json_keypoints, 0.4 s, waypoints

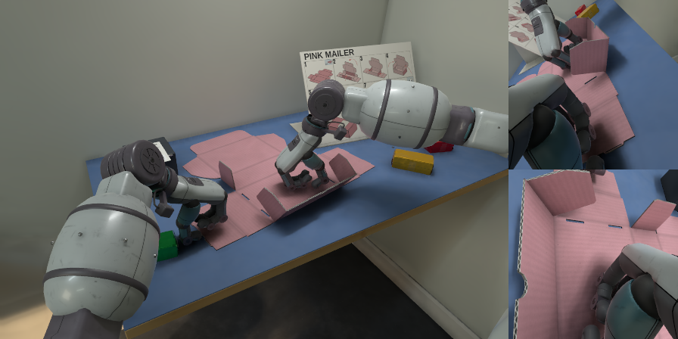R 797 29 -6, -7 -32 -95, 26 91 -32, 0, tips 24 25 133, 29 40 103, 8 43 102. L 714 302 0, 3 -5 -100, -37 93 -6, 0, tips 24 -25 133, 29 -40 104, 8 -42 103. Base. Camera 128 387 541, 80 -26 -54, -31 -95 0
{"right": {"points": [805.0, 67.5, 107.0, 794.3, 20.3, -3.2, 799.5, 38.5, -9.7], "thumb": [24.0, 25.2, 133.3], "index": [28.6, 39.8, 103.3], "middle": [8.1, 42.8, 101.5]}, "left": {"points": [710.4, 308.8, 119.4, 710.4, 311.7, -1.0, 717.8, 293.1, 0.2], "thumb": [24.1, -24.9, 132.6], "index": [28.5, -40.1, 103.5], "middle": [8.2, -41.9, 102.9]}, "base": [0.0, 0.0, 0.000]}

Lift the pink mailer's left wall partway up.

{"right": {"points": [808.0, 68.9, 85.6, 793.5, 16.3, -21.7, 798.3, 34.1, -29.3], "thumb": [23.7, 24.9, 133.0], "index": [28.9, 39.1, 103.2], "middle": [8.6, 45.3, 109.0]}, "left": {"points": [717.3, 296.5, 114.3, 716.9, 299.2, -6.1, 724.4, 280.4, -4.8], "thumb": [24.0, -25.2, 133.8], "index": [28.8, -40.2, 103.5], "middle": [8.2, -41.9, 102.7]}, "base": [-0.1, 0.0, 0.000]}
